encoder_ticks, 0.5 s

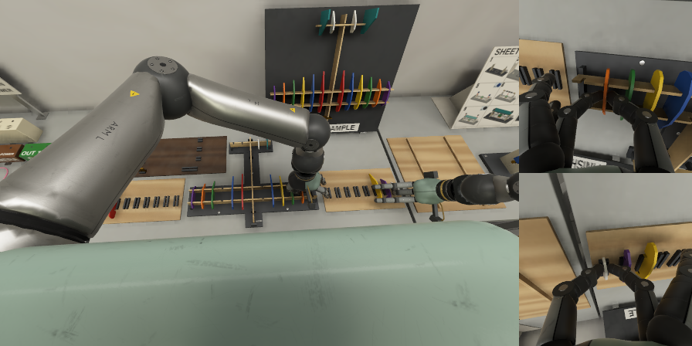R joints 85 106 -122 113 -35 -5 -2, 337 -516 26, 34 14 -93, -5 99 13, 4, tips 0 -12 145, 23 102 129, 0 10 147, -23 102 129. L joints 83 -11 -108 93 -66 -10 102, 354 -166 48, 1 -13 -99, 1 99 -13, 0, tips 0 9 144, 23 -79 145, 0 -9 147, -23 -79 145. Torso joints 740. Base. Camera 116 -7 680, 45 -2 -89, -6 -100 0
3017,3251,663,3332,1648,1995,2028,4,0,-12,145,23,102,129,0,10,147,-23,102,129,2997,1925,816,3101,1299,1936,3206,0,0,9,144,23,-79,145,0,-9,147,-23,-79,145,740,0,0,2048

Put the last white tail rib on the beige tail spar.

3017,3252,663,3332,1647,1995,2028,0,0,9,136,23,96,134,0,-19,131,-23,96,134,2996,1925,815,3100,1299,1935,3206,9,0,15,144,23,-78,145,0,-12,146,-23,-79,145,740,0,0,2048
